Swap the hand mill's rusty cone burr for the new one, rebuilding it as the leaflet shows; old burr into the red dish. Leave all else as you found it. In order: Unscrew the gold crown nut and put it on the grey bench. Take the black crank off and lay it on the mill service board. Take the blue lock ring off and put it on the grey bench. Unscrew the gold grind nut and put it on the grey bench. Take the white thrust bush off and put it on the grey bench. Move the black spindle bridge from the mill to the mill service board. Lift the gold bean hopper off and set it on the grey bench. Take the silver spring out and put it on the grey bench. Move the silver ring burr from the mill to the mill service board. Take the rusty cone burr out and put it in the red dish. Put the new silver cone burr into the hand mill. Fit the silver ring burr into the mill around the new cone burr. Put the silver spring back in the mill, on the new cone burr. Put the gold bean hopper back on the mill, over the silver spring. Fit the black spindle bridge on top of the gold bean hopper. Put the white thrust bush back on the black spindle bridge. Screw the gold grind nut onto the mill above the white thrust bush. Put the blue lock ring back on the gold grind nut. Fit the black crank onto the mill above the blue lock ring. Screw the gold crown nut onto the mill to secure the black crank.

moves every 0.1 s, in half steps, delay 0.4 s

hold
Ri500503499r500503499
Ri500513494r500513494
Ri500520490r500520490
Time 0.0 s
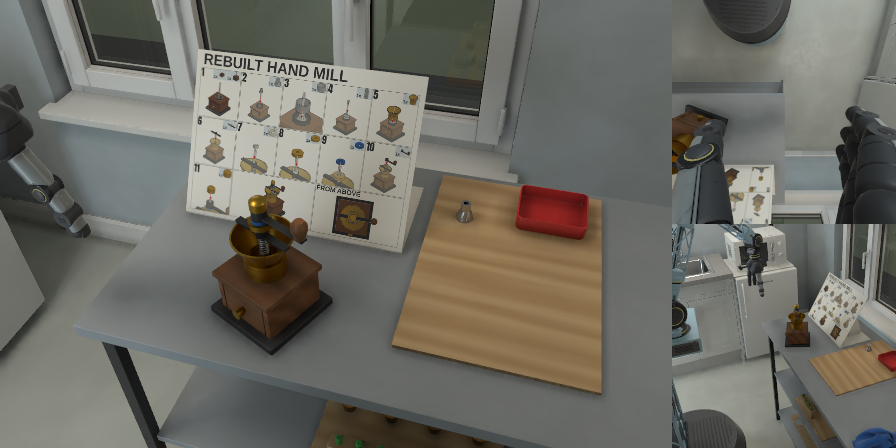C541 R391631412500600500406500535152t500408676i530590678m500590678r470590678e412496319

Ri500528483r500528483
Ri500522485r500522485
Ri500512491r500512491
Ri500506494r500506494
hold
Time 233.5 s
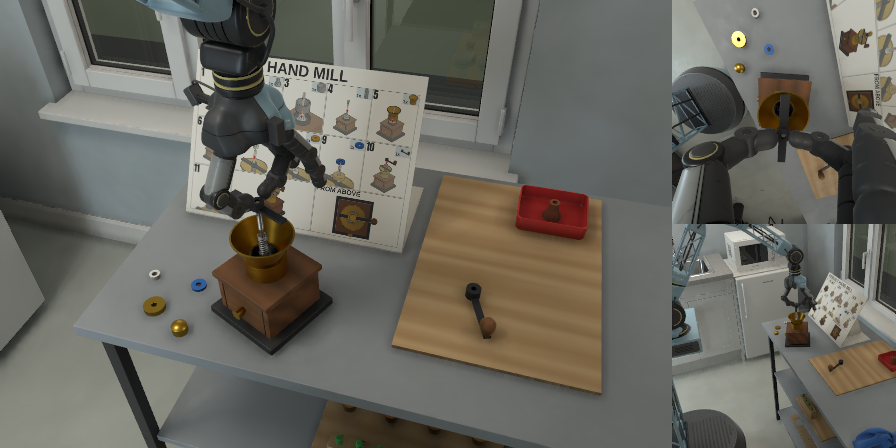C541 R469637420500600500566500575012t500480658i530603673m500516660r470595676e428503332

R500522500
R500516500
R500512500
R500506500
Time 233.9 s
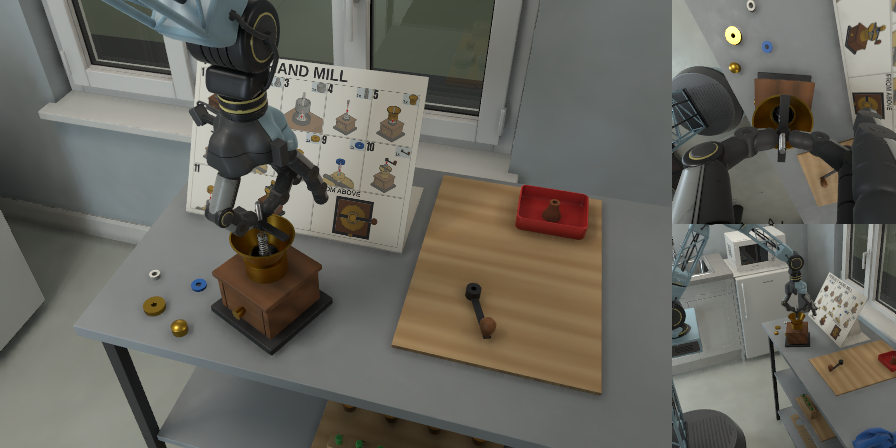C541 R469645420500600500566500575012t500480658i530603673m500516660r470595676e429506336

hold
hold
Rt500503499i500503498m500495498
R500500500t500501500i500501500m500499500
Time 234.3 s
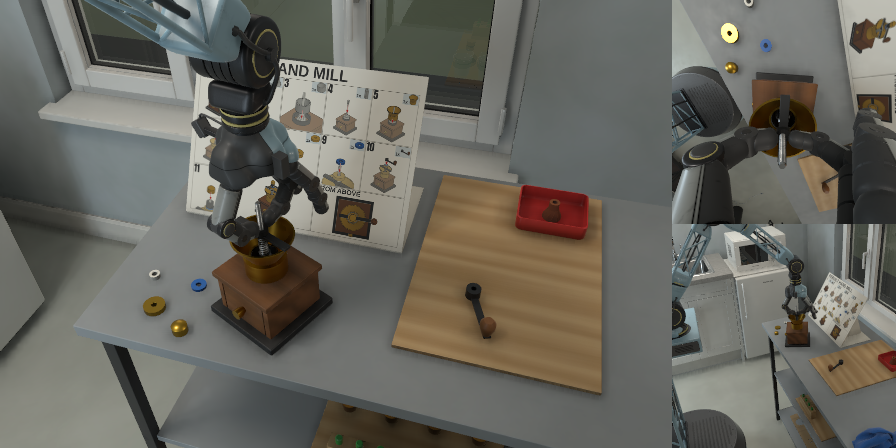C541 R469649420500600500566500575012t500480658i530603673m500516660r470595676e430507338

Rt500499500m500501500
hold
Rt500498500m500502500
Rt500498500m500503500r500502499
Rt500495500i500508495m500505500r500511494
R500498500t500496500i500513491r500517491
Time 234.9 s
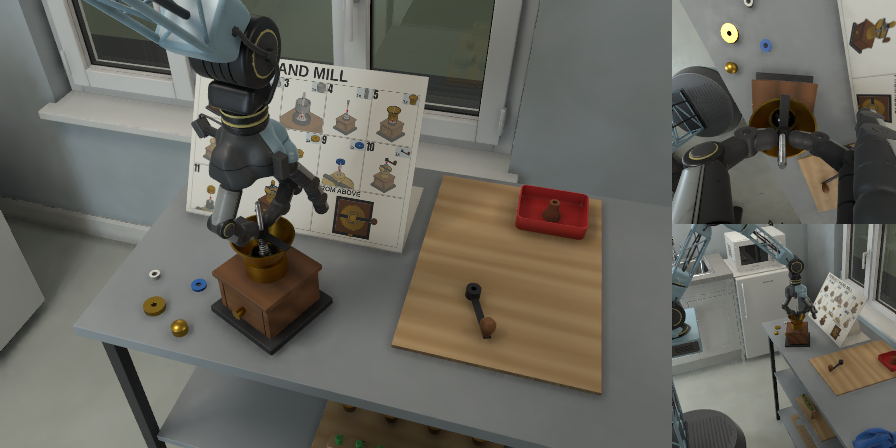C541 R469649420500600500566500575012t500480658i530603674m500516660r470595676e430507338

R500492500m500503500r500517490
R500482500t500499500r500516489
R499468498i500505496r500512491
R499456498i500505496r500510492
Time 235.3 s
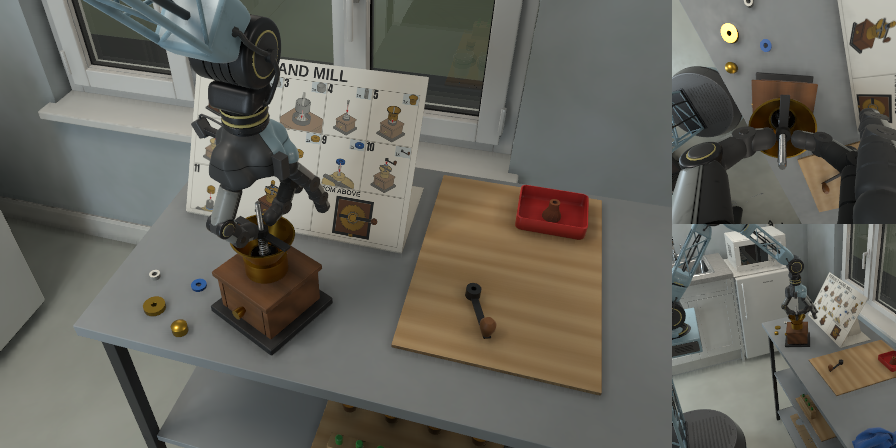C541 R469649420500600500566500575020t500477658i530607671m500520660r470601673e430507338

R500448500i500505496
R498448501t500502500i500511491m500498500r500503497
R480472507t500502499i500510492m500497499r500501499
R455502514t500501500i500508493m500499500r500502498
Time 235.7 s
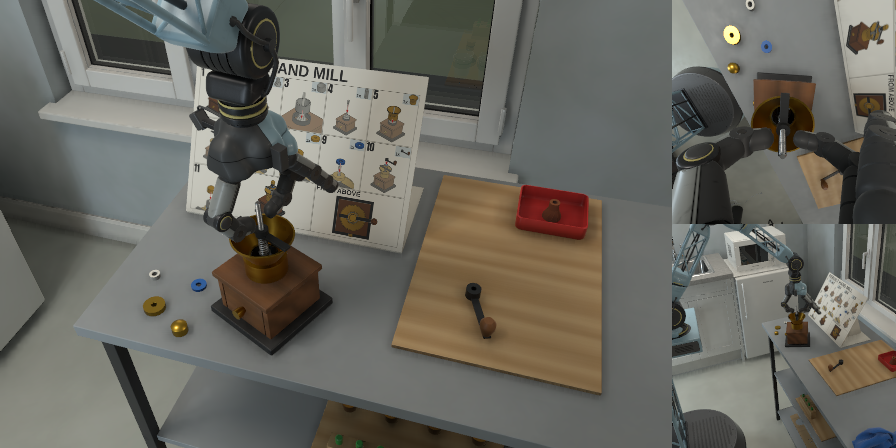C541 R469645420500600500566500575023t500475658i530614666m500522660r470621661e429506337

R432534525t500501499m500498499r500502498
R422550529t500503499i500499500m500496498r500500499
R418560527t500500499i500501499m500499500r500502498
R418562527t500501500m500501501r500505496
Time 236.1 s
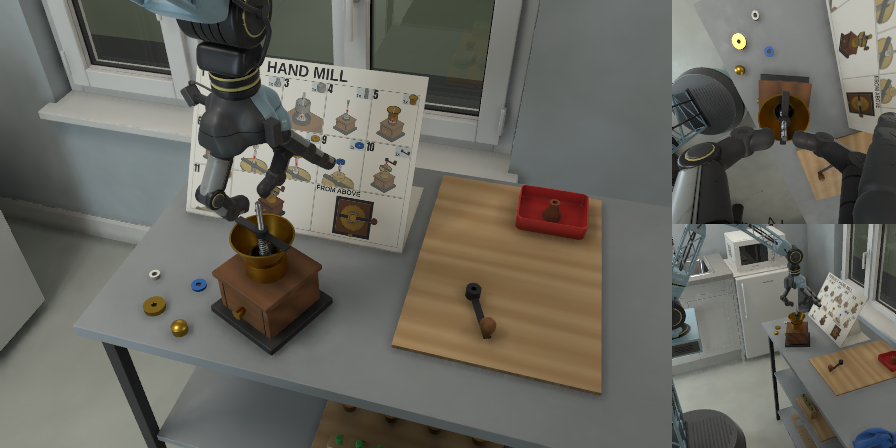C541 R467637420500600500566500575020t500476658i530622659m500520660r470622659e428503332

R421564527r500503497
R422564529t500500501r500504496
R424566527e463532546
R424568525
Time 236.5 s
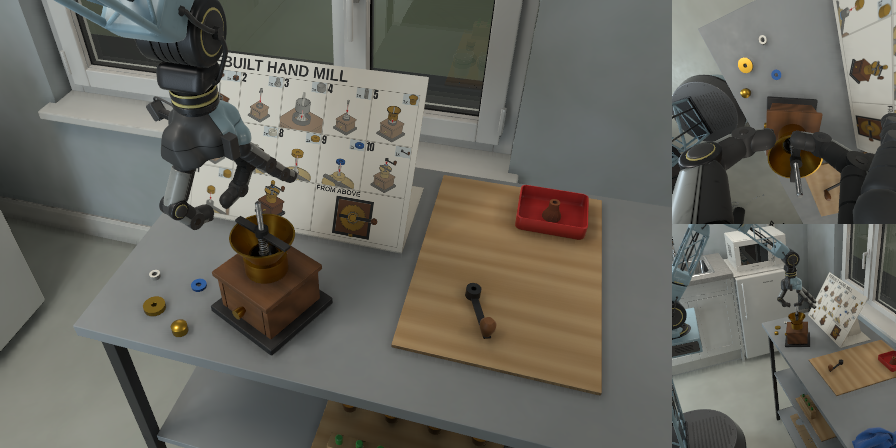C541 R452647426500600500566500575017t500478657i530624658m500518659r470620661e423506338

R425568526
R427570525
R436564523
R447558518
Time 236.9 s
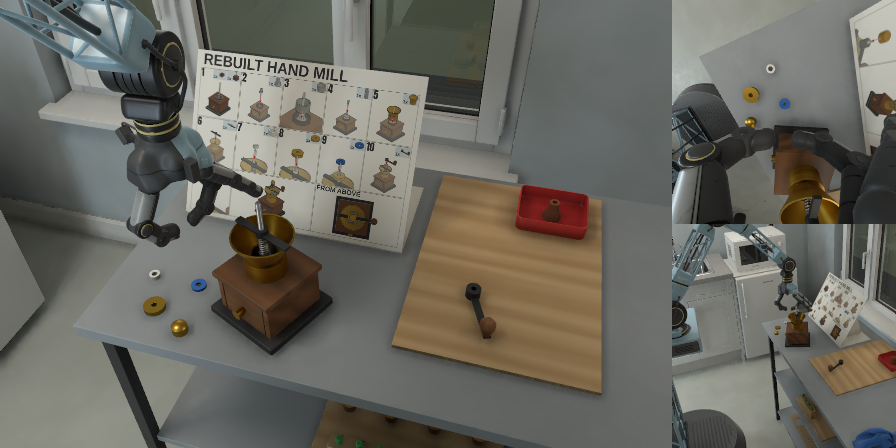C541 R436660432500600500566500575019t500477658i530625657m500520660r470625657e417512347

R463544512
R478536505
R490524503
R497520500
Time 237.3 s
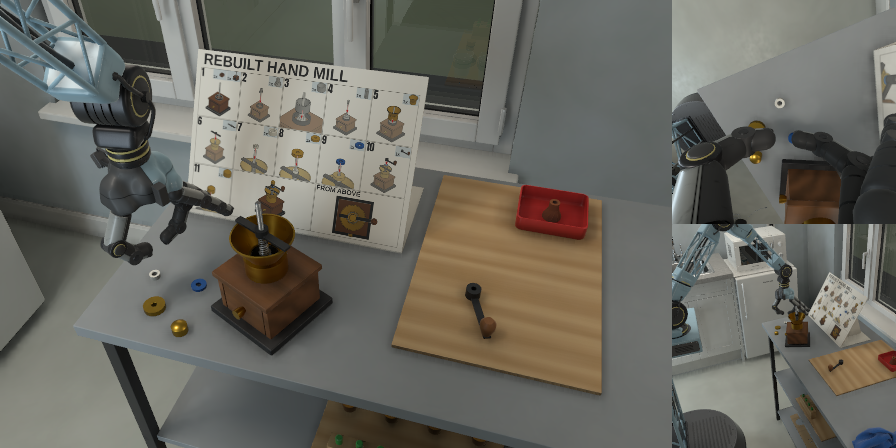C541 R422674437501600500566500575019t500477658i530625657m500520660r470625656e410520356

R501512502
R500508500
hold
R500502500
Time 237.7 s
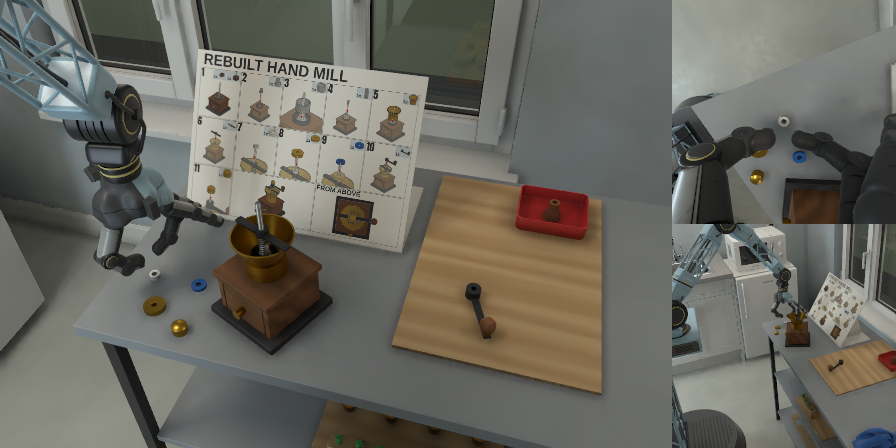C541 R418681438501600500566500576019t500477658i530625657m500520660r470625656e407525361

hold
hold
R500506500500502500500
R499512498
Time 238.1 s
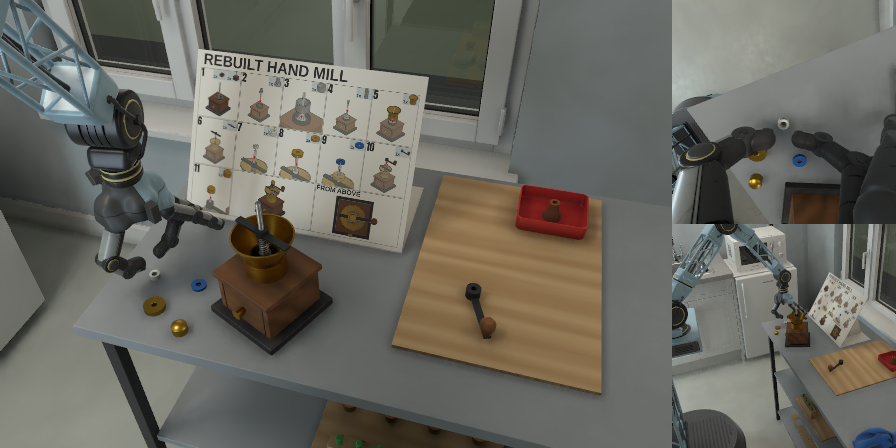C541 R418682438500600500566500576019t500477658i530625657m500520660r470625656e407526362

R499524498
R502530499
R503528500
R501520502t500502500m500498500
R499512498t500501500m500499500
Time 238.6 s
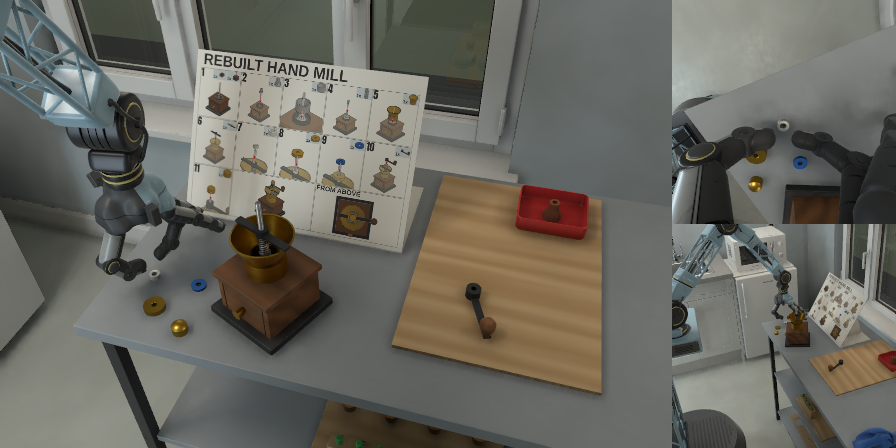C541 R418684438500600500566500575019t500477658i530625657m500520660r470625656e407526363

R499508498t500503499i500498502m500497499r500498502
R500504500t500501500i500499500m500499500r500500501
Ri500500499
Rt500501499i500499501m500497499r500498501
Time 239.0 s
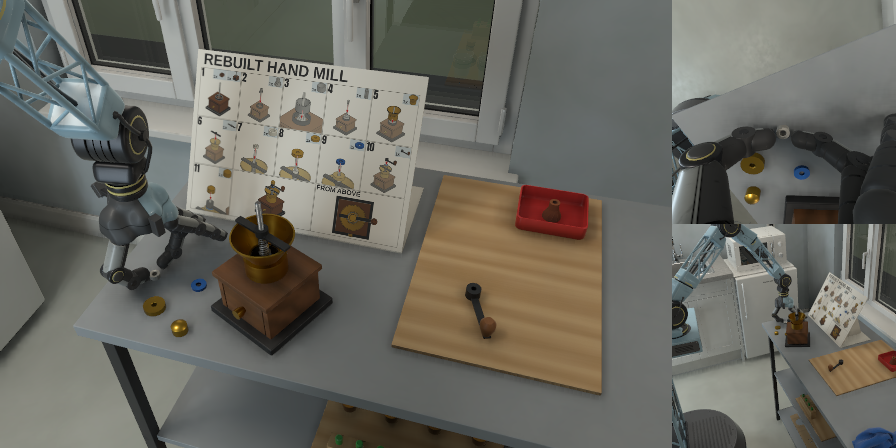C541 R418689438500600500566500575018t500478658i530625657m500519660r470625656e407529365

Rt500501500i500502499m500499500r500499500
Rt500504500m500496500
Rt500504501m500496501
Rt500505500m500496500
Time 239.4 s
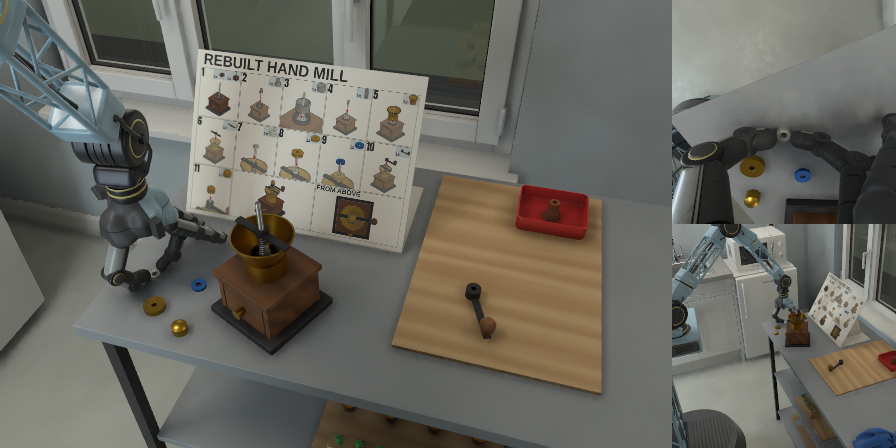C541 R418690438500600500566500575015t500479658i530623657m500518660r470625657e407530366

Rt500500499m500499499
Rt500502498i500498502m500496497r500504497
Rt500503497i500494506m500493496r500499500
Rt500504497i500491508m500492496r500495504
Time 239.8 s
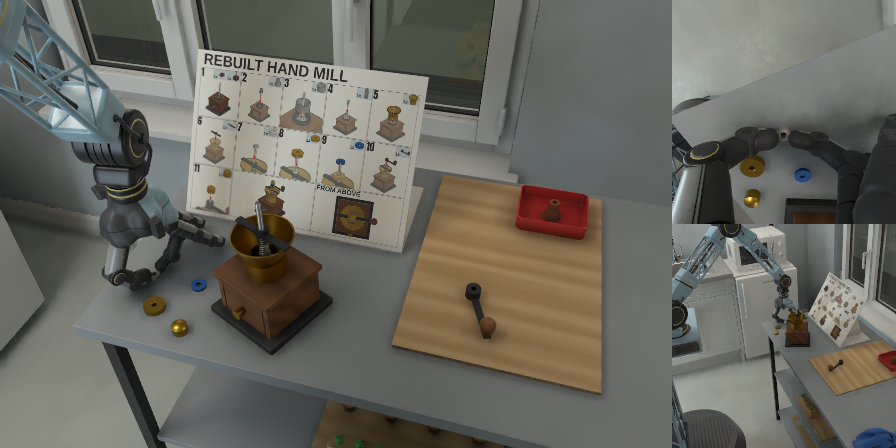C541 R418690438500600500566500575010t500481659i530625657m500515661r470619662e407530366

Rt500505497i500492507r500492506
Ri500492506r500492506
Ri500492506r500492506
Ri500494504r500492505
hold
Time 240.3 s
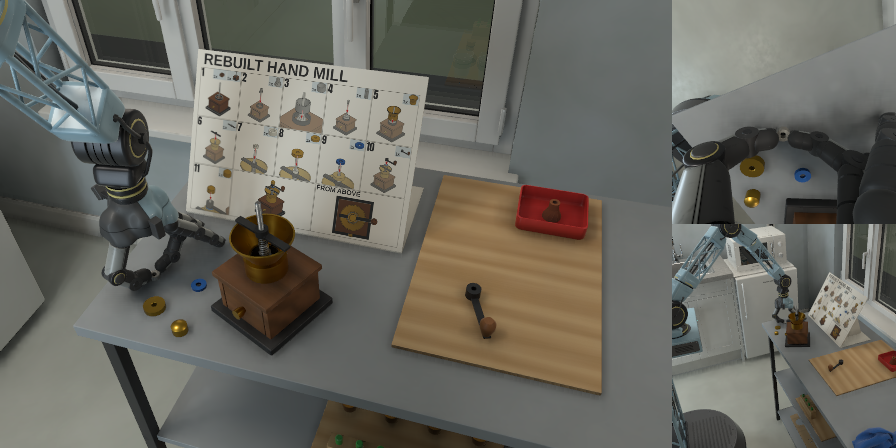C541 R418690438500600500566500575010t500481658i530620661m500515660r470618663e407530366

hold
Ri500499501r500493504
Rr500492505
R500502497
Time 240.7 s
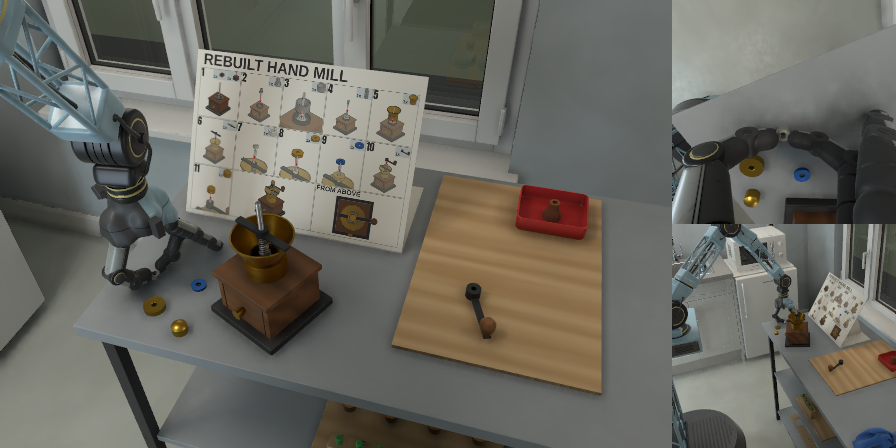C541 R418689438501600501566499575010t500481658i530611669m500515660r470611668e407530366

R500500497
R499498498r500495503
R499496498
R499496498
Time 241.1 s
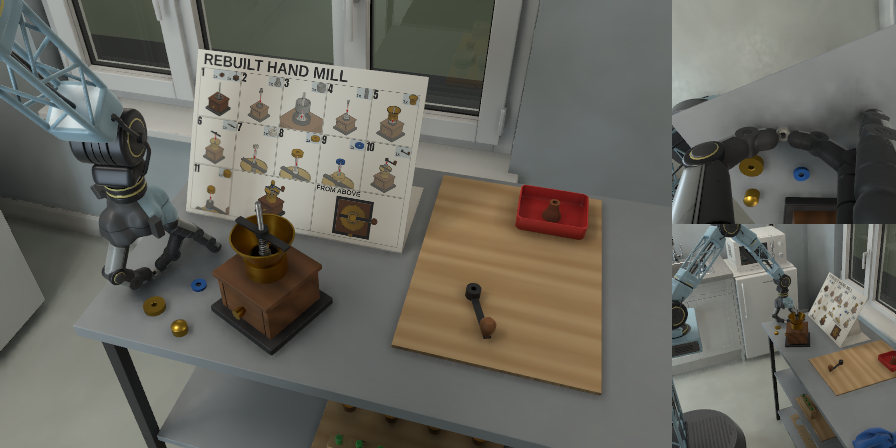C541 R418689438501600501566498575010t500481658i530608670m500515660r470607671e407530365

R502492499
R502488499
R502478499
R506466498
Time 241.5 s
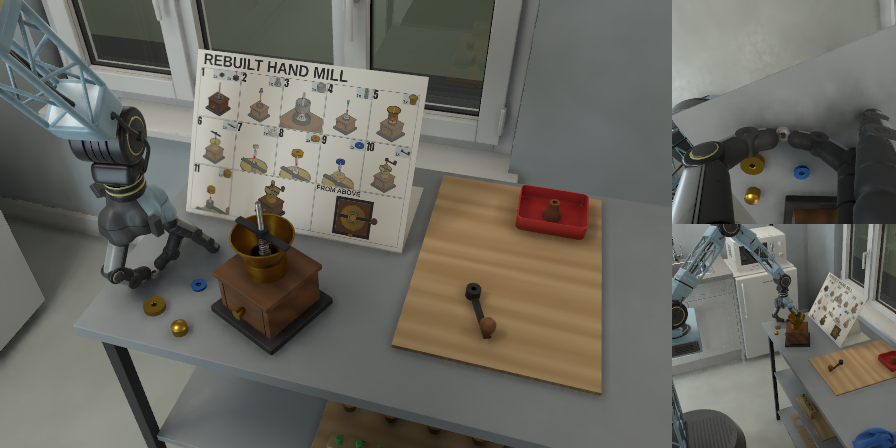C541 R418688438501600501566499575010t500481658i530607671m500515660r470604672e407529365

R516448494
R531432490
R544420484
R556412479
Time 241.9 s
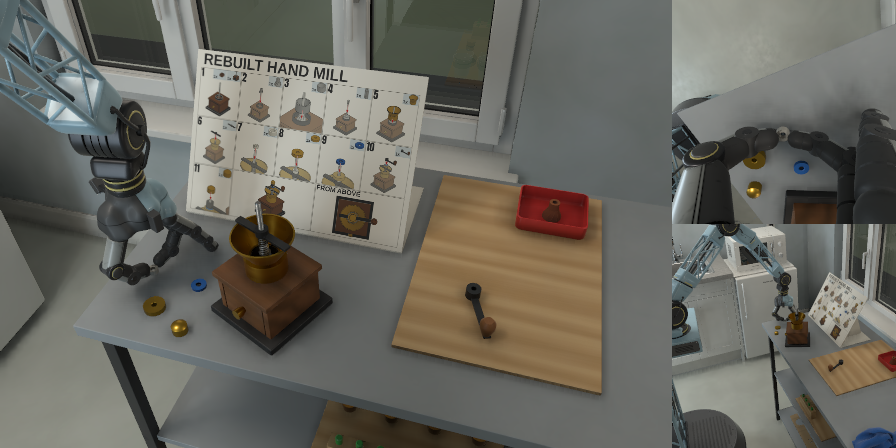C541 R418685438500600500566500575010t500481658i530607671m500515660r470602674e407528364

R564410477
R569412476
R573414475
R573416472
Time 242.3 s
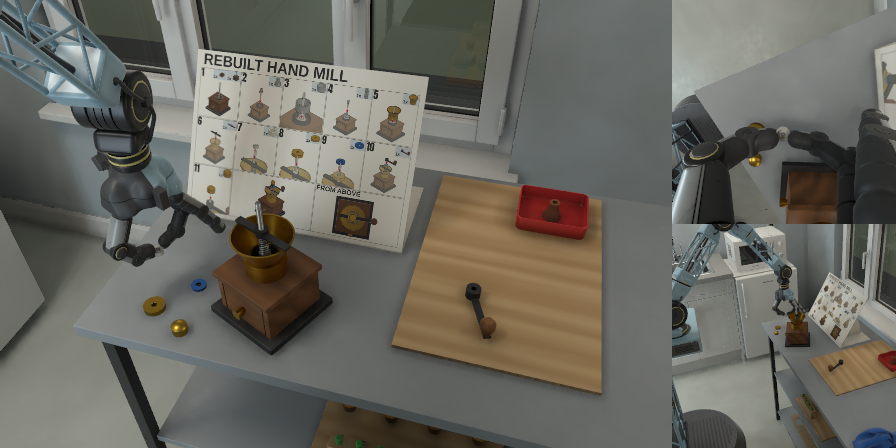C541 R425672436500600501566499575010t500481658i530607671m500515660r470602674e410520357

R576418473
R576422473
R579424473
R582426470
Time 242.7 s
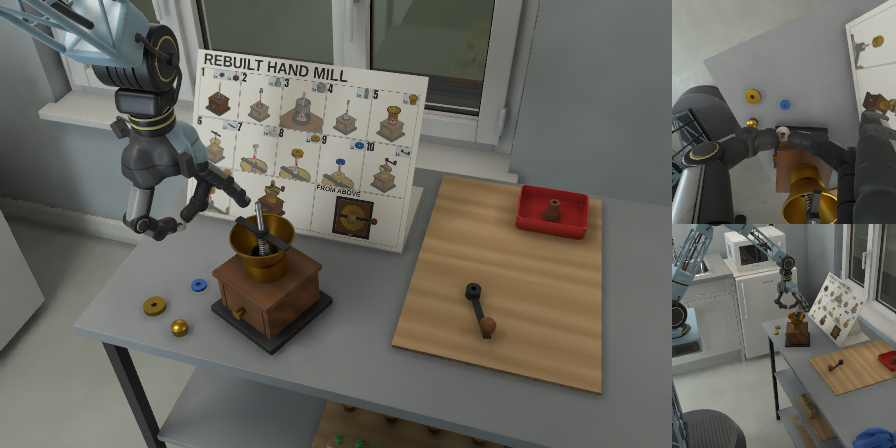C541 R439654431500600501566499575010t500481658i530607671m500515660r470602674e416511346

R581432472
R573446475
R559468480
R541492487
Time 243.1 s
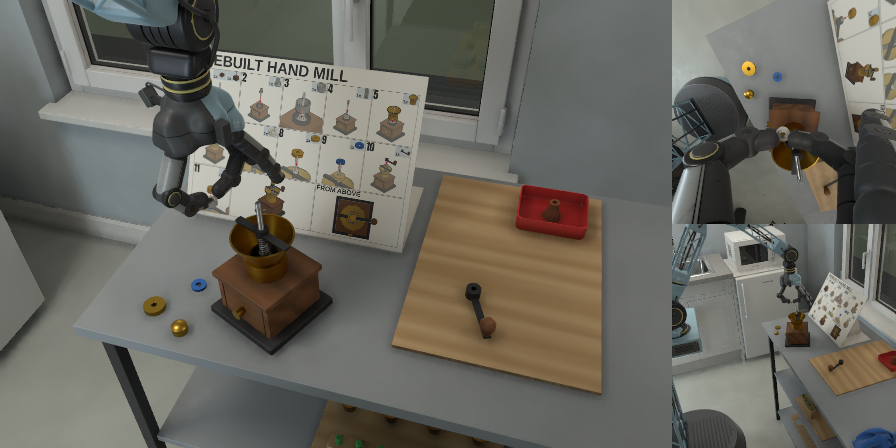C541 R454638425500600501566499575010t500481658i530607671m500515660r470602674e421504335

R524510491
R510518497
R502516499
R500510500
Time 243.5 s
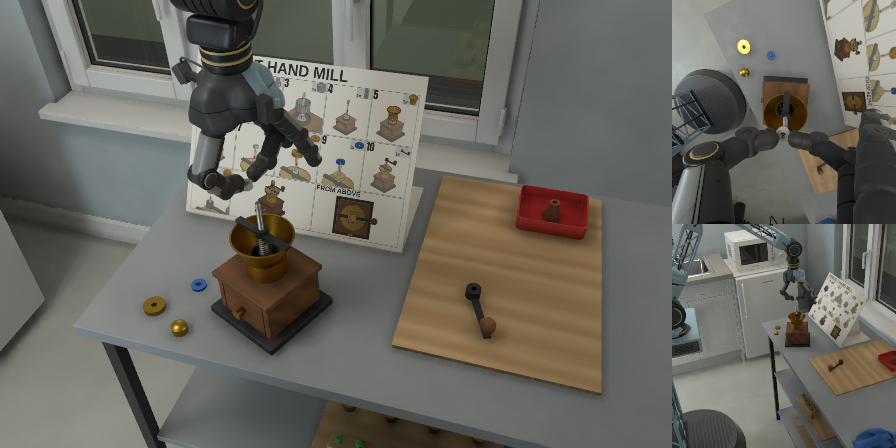C541 R468629420500600500566500575010t500481658i530607671m500515660r470602674e426501329

R500506500
hold
hold
hold
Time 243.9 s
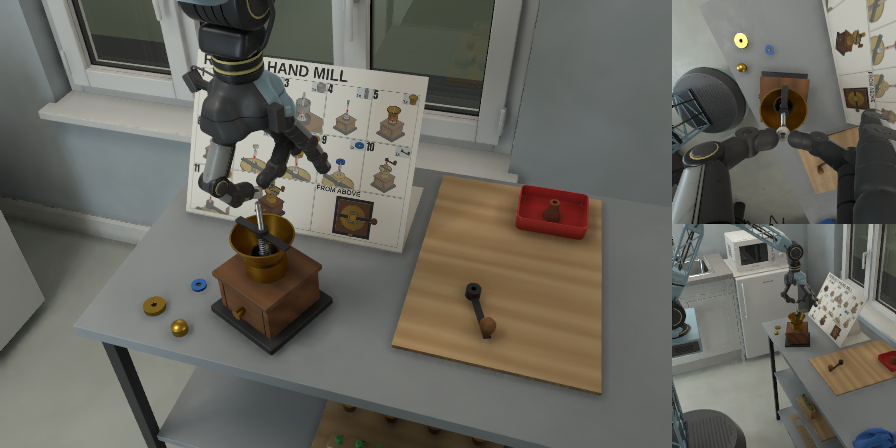C541 R470632419500600500566500575010t500481658i530607671m500515660r470602674e427502330

R498506501
R497510503
R497514503
R500512503
R500510500
